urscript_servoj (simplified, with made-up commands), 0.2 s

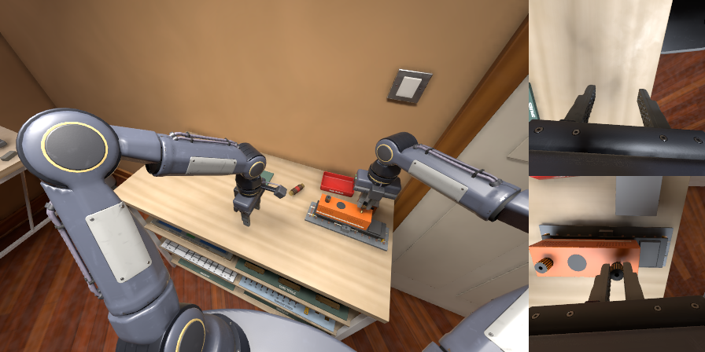R joints 26 47 57 85 -57 82 -135, 520 -185 134, 1 0 -100, -8 -100 0, 16. L joints 5 25 23 110 -34 58 -62, 410 151 117, 0 0 -100, -98 19 0, 57. Torso joints 448. Base. Camera 51 19 683, 67 17 -72, 25 -97 0
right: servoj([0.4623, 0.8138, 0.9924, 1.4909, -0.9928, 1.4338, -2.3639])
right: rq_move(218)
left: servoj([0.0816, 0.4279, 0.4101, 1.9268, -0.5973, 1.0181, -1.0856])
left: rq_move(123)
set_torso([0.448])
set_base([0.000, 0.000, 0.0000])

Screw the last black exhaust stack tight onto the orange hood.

right: servoj([0.4838, 0.8144, 1.0092, 1.5164, -1.0022, 1.4283, -2.4573])
right: rq_move(234)
set_base([0.000, 0.000, -0.0002])
